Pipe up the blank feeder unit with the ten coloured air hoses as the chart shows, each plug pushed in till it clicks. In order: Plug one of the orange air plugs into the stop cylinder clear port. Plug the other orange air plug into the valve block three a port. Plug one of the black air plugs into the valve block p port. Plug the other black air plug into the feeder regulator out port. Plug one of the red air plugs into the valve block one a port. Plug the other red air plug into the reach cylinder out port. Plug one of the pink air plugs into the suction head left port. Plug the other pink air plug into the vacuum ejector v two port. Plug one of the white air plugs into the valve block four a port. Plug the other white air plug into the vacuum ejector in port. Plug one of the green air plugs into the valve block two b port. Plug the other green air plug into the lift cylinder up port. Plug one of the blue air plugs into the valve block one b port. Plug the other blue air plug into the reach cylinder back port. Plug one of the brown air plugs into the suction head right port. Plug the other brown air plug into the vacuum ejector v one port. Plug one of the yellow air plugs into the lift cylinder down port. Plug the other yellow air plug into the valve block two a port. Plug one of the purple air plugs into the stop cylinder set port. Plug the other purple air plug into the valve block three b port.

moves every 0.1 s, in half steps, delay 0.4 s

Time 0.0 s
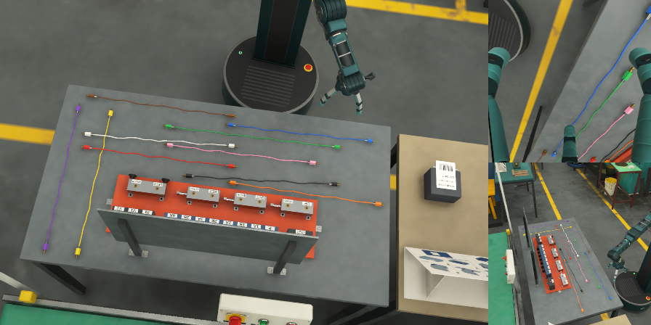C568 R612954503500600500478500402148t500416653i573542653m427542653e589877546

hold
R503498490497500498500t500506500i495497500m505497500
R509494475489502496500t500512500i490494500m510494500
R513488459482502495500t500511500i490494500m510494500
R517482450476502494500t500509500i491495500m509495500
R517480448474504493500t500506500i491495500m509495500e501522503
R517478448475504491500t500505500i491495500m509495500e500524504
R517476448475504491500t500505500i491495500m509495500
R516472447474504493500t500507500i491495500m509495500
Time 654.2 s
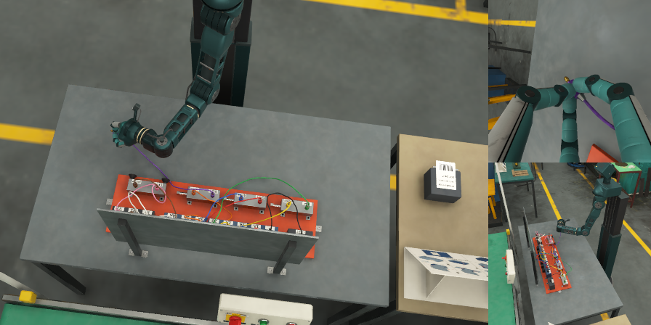C568 R402955464442574532564567462001t500500648i511507651m489507650e482931494

R594466484477498471500
R583480487473492483500
R572490490468486496500
R563496489465484501500
R561496486466484499500
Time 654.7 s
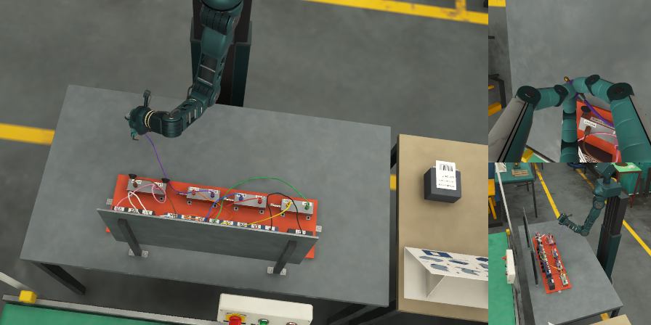C568 R424939459464592515578539452001t500500648i511507651m488507651e483930491

R556496478465486497500
R552498472464488491500
R546500466464490487500
R542500462466492483500
R537498454468494480500
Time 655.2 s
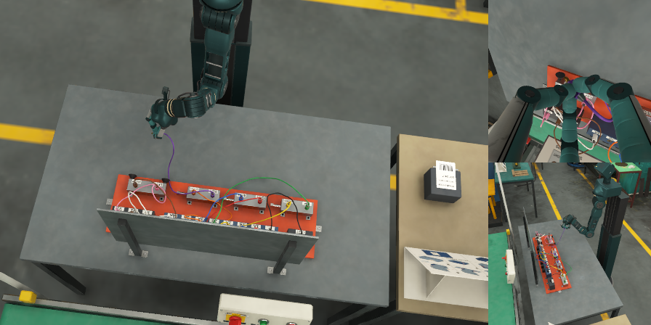C568 R440938455465593485585525454001t500500648i511507651m488507651e489933501

R533500449470494476500
R527500447472496473500
R523500442474496469500
R519502437476498469500
R515502433480498466500
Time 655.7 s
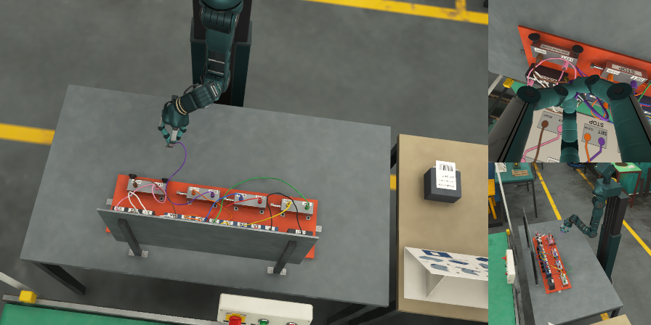C568 R453937442482586452590495457001t500500648i511507651m488507651e492933508

R511502426483498465500
R508504420485498464500
R508504411489498462500
R506504403496498461500
R506508398504494463500
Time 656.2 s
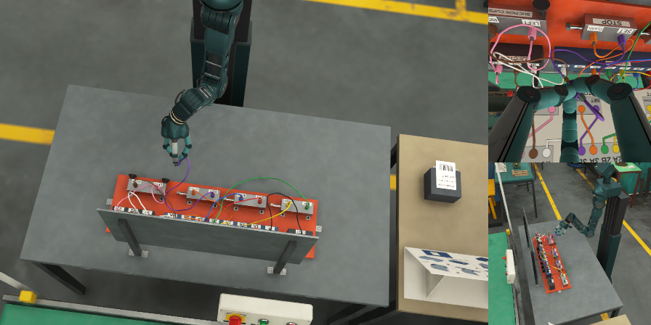C568 R459937424507575435584460463001t500500648i511507651m488507651e488932500

R506512398510492465500
R504520411519490470500
R501526428527488476500
R501532448530486480500
R500536463530486483500
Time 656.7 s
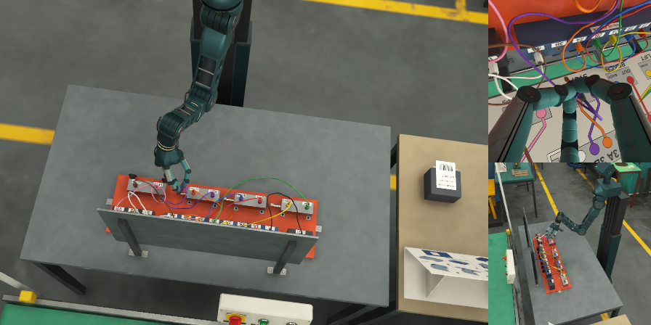C568 R462939398535568435567433466001t500500648i511507651m488507651e477925480

R497550476520492488500
R497560480510496494500
R500558488
R499544493
R498524499
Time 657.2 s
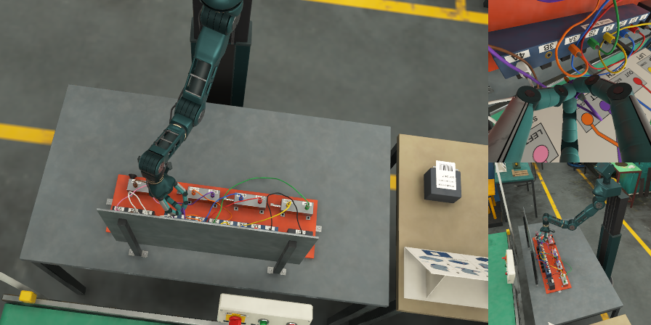C568 R462949385554572457558431457001t500500648i511507651m488507651e469910461

R500508500
hold
hold
R506506501496502503500
R512512502495504502500
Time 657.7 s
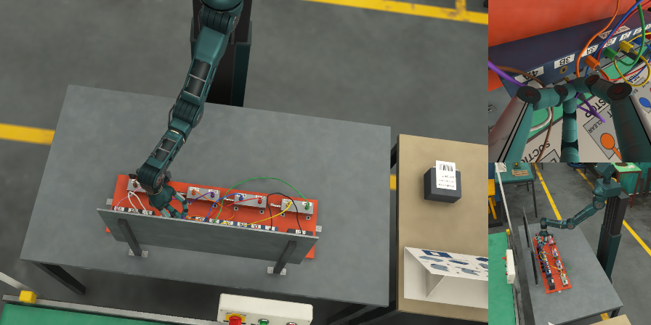C568 R462959384555573458557431456001t500500648i511507651m488507651e468909460

R512514502496504500500
R504510500
R502510501
R500508500
R500506500
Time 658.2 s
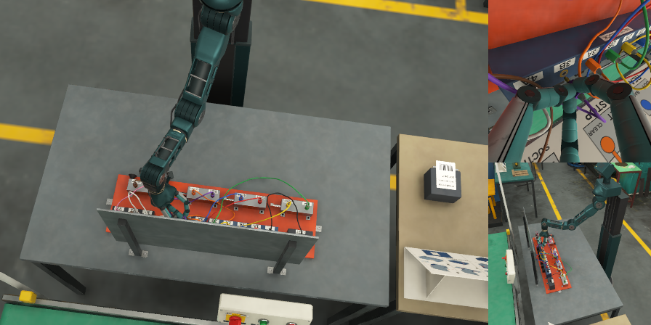C568 R464961384553572455557430457001t500500648i511507651m488507651e470912462

R500504500
hold
R500502500
hold
hold
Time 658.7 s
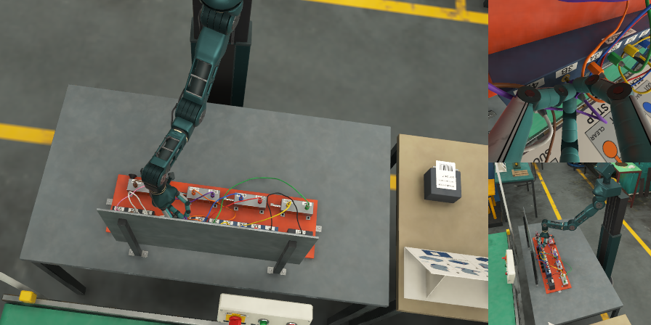C568 R464962384553572455557430457001t500500648i511507651m488507651e470912462

R500506500
R500510500
R501512498
R501514498
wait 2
R500504500
